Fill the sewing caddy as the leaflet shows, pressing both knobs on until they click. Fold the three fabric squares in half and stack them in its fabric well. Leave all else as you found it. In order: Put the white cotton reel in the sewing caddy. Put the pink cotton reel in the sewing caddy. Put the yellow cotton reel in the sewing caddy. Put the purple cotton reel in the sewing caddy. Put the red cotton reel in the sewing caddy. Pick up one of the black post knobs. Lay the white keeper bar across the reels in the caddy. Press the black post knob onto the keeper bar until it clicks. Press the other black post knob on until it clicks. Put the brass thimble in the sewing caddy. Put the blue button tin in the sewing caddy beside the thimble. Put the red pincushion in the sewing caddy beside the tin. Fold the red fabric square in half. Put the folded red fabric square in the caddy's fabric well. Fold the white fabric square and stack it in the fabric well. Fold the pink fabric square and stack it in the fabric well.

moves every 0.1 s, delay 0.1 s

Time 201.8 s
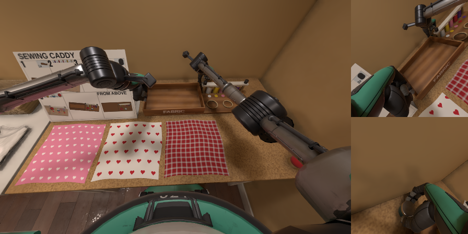C556 R543619401500599514576491565035t515522625i524572625m506571625r491540561l479540555e555564299 L470585332500600500478500402000t521456580i517452625m506456574r490460566l478461560e387547271

R500492499t501510498m500495499r500501497l500501498
R501485499l500501498
R501476499499500500500r499501498l500501498
R502469499r499501499e510492503
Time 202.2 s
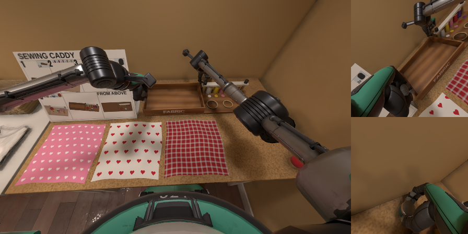C556 R543616401500599514576491565034t515522624i524572625m506571625r491541558l479541552e557564299 L470585332500600499478500402000t521456580i517452625m506456574r490460566l478461560e387547271

R501466499t501510498i499495500l500501499e511491503
R502467498t501511498r500502499
R502468497i499495499m500494498
R504472495
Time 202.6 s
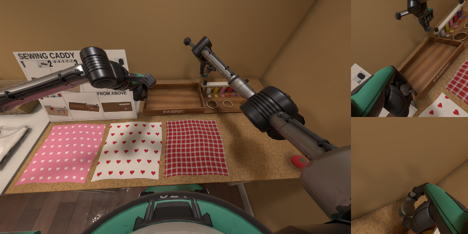C556 R544602401500599513576492565034t515522624i524572626m506571625r490542556l478542551e561561300 L470585332500600499478500402000t521456580i517452625m506456574r490460566l478461560e387547271

R507480489
R511487482
R514494476
R516498472
